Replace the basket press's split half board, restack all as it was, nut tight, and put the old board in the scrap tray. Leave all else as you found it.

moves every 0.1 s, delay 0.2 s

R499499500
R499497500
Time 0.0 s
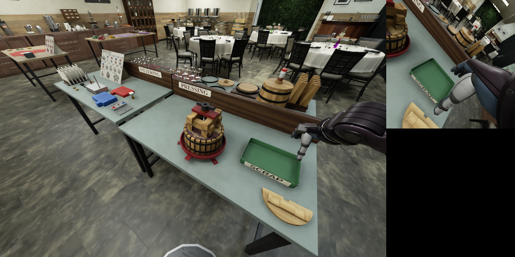C542 R585583320500600500537500593080t513490603i518589604m503590605r489590602l476588586e611537239 E522542

R499490500e500491499
R498481499e500483499
R498473499e500476499
R498473499e500476499
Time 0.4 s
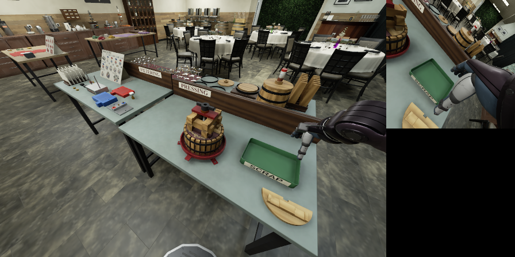C542 R585582320500600500537500593080t513490603i518589604m503590605r489590602l476588586e611537239 E522542

R499475500e500477499
R499479500e500480500
R499481500e501481500
R499487500e501483500
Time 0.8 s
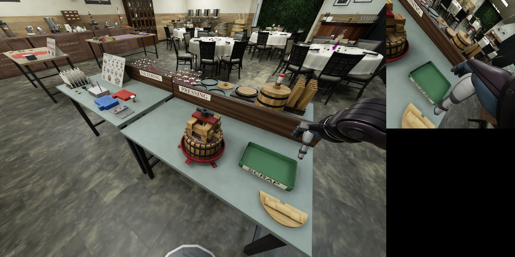C542 R585581320500600500537500593080t513490603i518589604m503590605r489590602l476588586e611536239 E522542

hold
hold
hold
hold
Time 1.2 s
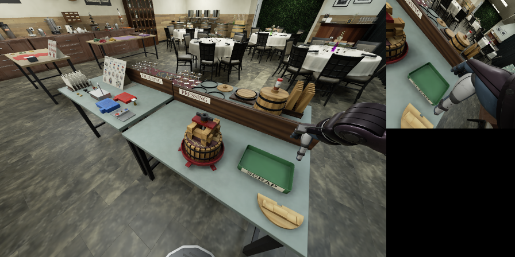C542 R585584320500600500537500593080t513490603i518589604m503590605r489590602l476588586e611537239 E522542

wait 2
B501503499
B502509497
R498499500 B504517494
B506524492
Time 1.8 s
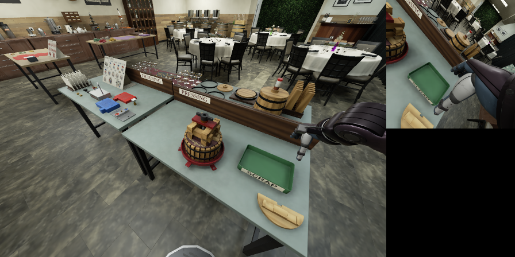C542 R585583320500600500537500593080t513490603i518589604m503590605r489590602l476588586e610537239 E522542

B508530490
B509536488
B510542486
B512548484
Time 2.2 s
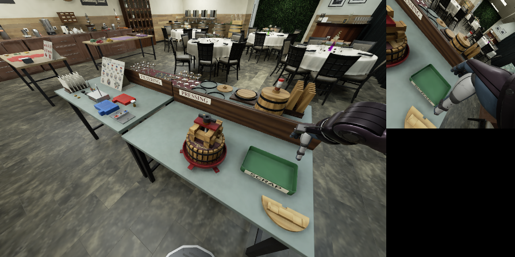C542 R584583320500600500537500593080t513490603i518589604m503590605r489590602l476588586e610537239 E522542

B514553483
B515558481
B516561480
B517566478
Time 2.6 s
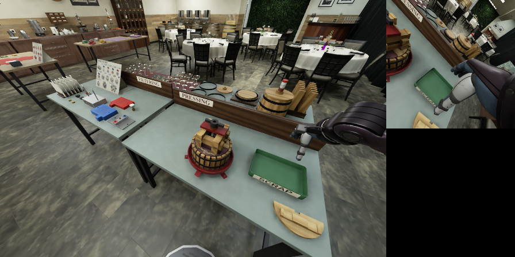C542 R585583320500600500537500593080t513490603i518589604m503590605r489590602l476588586e610537240 E522542

B517568477
B518571476
B519572476
B520574475
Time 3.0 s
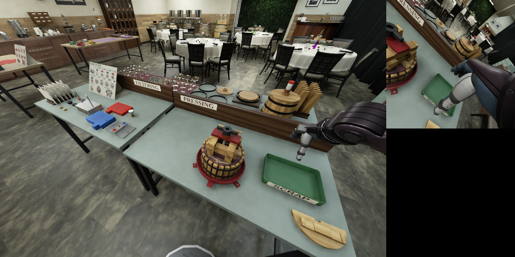C542 R585583320500600500537500593080t513490603i518589604m503590605r489590602l476588586e608537240 E522542

B519573475
B519574475
B519574476
B519572476
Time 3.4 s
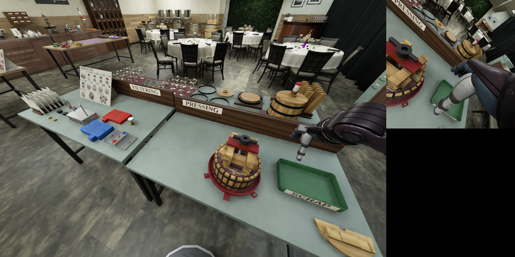C542 R585583319500600500537500593080t513490603i518589604m503590605r489590602l476588586e608537240 E522542

B519570477
B517566478
B516564479
B515559480
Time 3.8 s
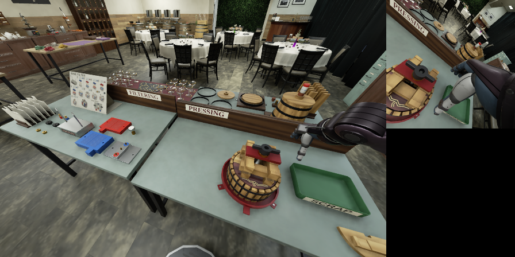C542 R585583319500600500537500593080t513490603i518589604m503590605r489590602l476588586e609537240 E522542

B515555481
B513550483
B511545485
B509539487
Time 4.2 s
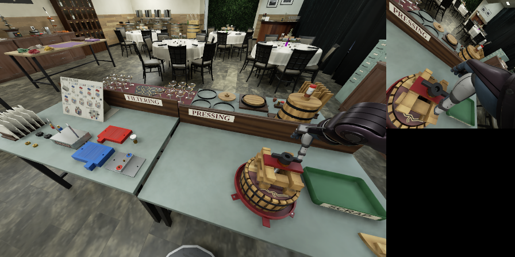C542 R585583319500600500537500593080t513490603i518589604m503590605r489590602l476588586e609537239 E522542

B508533489
B507526492
B505519494
B503512496
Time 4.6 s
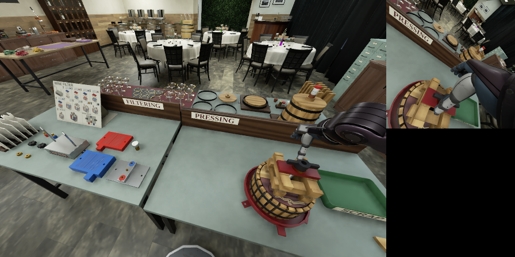C542 R585583319500600500537500593080t513490603i518589604m503590605r489590602l476588586e610537239 E522542

hold
hold
hold
hold
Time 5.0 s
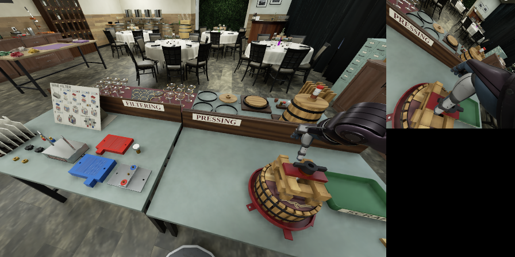C542 R585583319500600500537500593080t513490603i518589604m503590605r489590602l476588586e611537238 E522542

hold
hold
hold
hold
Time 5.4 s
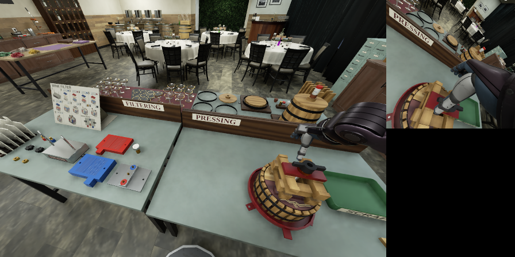C542 R585583320500600500537500593080t513490603i518589604m503590605r489590602l476588586e611537239 E522542

E499500
E484504
E455512
E420521
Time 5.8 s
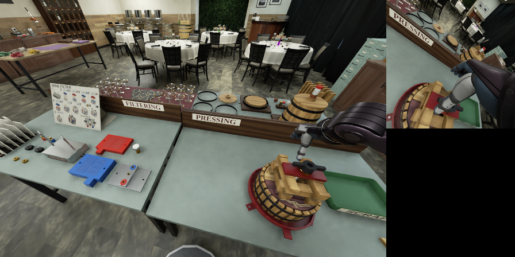C542 R584583321500600500536500593080t513490603i518589604m503590605r489590602l476588586e611537240 E521542

E394527
E385529
E397526
E427519
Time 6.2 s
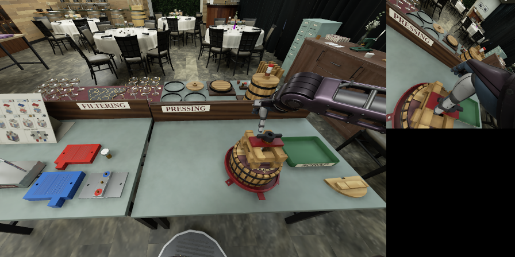C548 R545581346500600500500500600080t513490603i518589604m503590605r489590602l476588586e599535281 E500548

hold
hold
hold
hold
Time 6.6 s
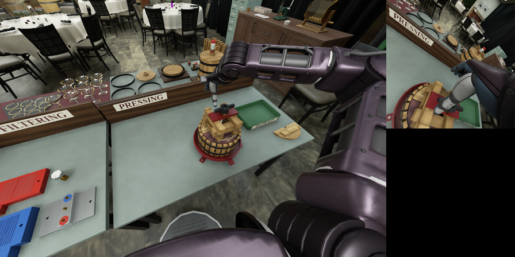C552 R515580354500600500476500597080t513490603i518589604m503590605r489590602l476588586e583533304 E486552

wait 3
Rt508504502i500503499m500501500
Rt534525500i501510495m500509498r500504499
Rt550551488i503523486m500520495r498514494l498504498
Rt541572470i504527480m500531486r497520490l494509493
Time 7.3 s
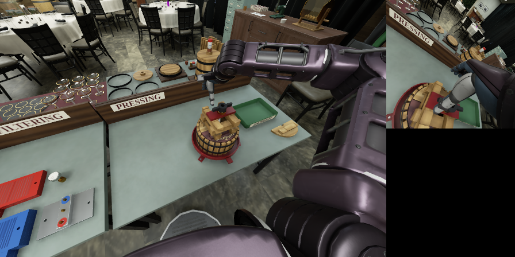C552 R514580354500600500475500597080t523495605i518592603m503592605r489591602l476588586e583533305 E486552

Rt507576460m500529483r497522486l491513488
Rt487554468i502511490m500516489r498514490
Rt485526484i501505495m500507494l495509491
Rt489507498i499498502m500499501l498503496
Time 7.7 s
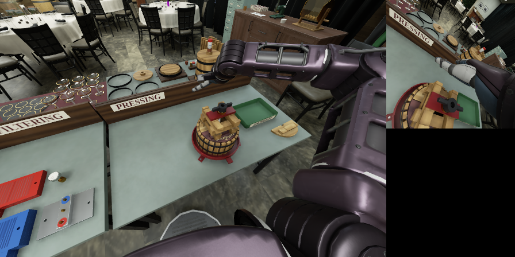C552 R514580354500600500475500597030t560578567i521616587m503625589r486614589l469598578e583533305 E486552

Rt495493507i494477516m500479513r500489507l499500499
Rt491481511i492448523m500434511r502454513l502475513
Rt484469509i494433516m501418484r505424492l510443506
Rt474462499i498445504m502436461r505433464l513435481
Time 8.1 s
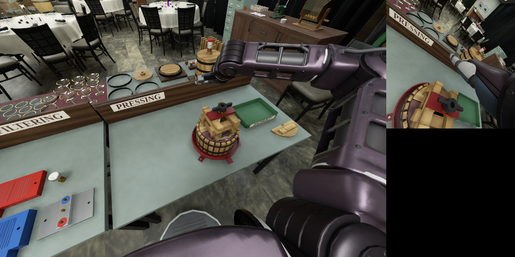C552 R514580354500600500475500597015t548582568i518606596m503614597r486610592l467600575e583533305 E486552

Rt478470494m502471462r507462459l510455467
Rt484480496r503491472l505485470
Rt493492497r500498493l503499486
Ri500499500m500500498r500500495l501501494
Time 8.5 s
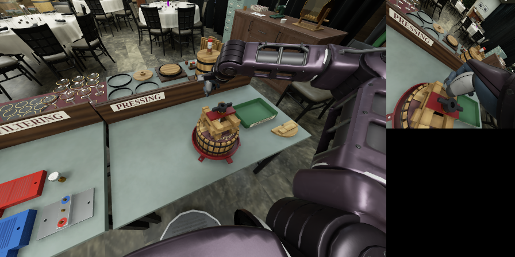C552 R514580354500600500475500597000t524543570i514543606m505537566r492534563l480532559e583533305 E486552

R504503503500498500500t499499499i500499500
R511507510500496500500t498499499i500498500
R519515516500492500500t499499499
R523523520500488500500t499499499
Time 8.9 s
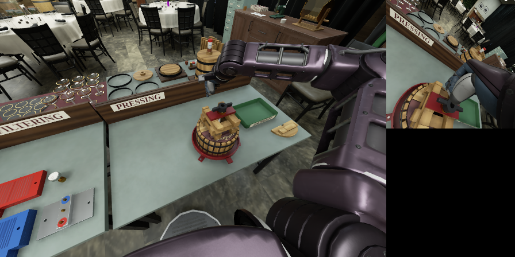C552 R516581356500600500473500596000t519538568i514542605m505537562r492534556l481533550e584535304 E486552

R519530516501489500500
R511533509501493500500
R501530495
R496524483
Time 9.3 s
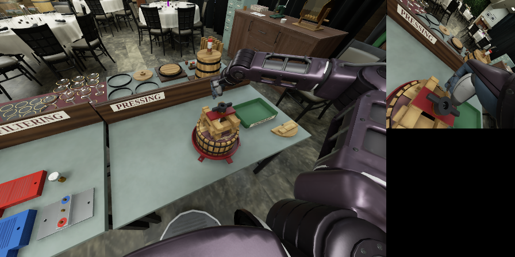C552 R523591362500600500461500592000t518537567i515539604m505537562r492534555l481533550e587541302 E486552

R503514469
R517506460e526505474
R536501467e535505462
R548499485
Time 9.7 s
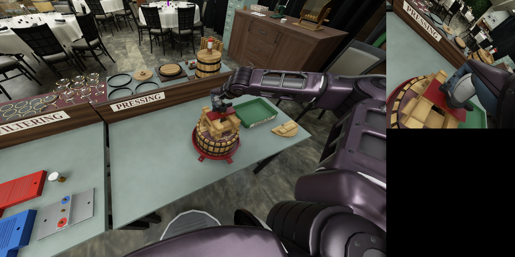C552 R525598353500600500460500592000t518537567i514540605m505537562r492534555l481533550e593544298 E486552

R546499513i500501500
R535499536
R510499550i500502501
R484499551i500502501
